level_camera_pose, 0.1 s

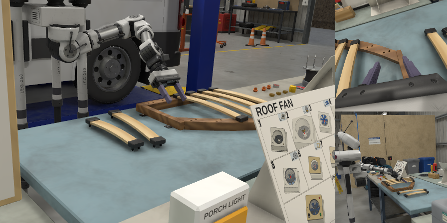R 56 386 1349, 50 61 -62, -78 0 -63, 62. Base. Camera 479, 2 31 95, 100 -6 0
R514597587550561438422500437062 B500500500

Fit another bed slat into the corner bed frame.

R503597579548562437420500440062
